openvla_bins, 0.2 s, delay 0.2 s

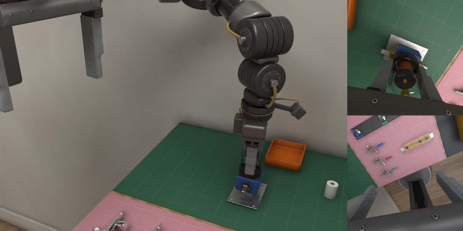R -135 -38 411, 0 89 45, -61 35 -71, 110. L 175 106 829, 0 89 45, -28 43 -86, 44. Camera 553, 0 -89 -45

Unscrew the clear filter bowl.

128 128 128 128 128 128 255 128 128 128 128 47 88 76
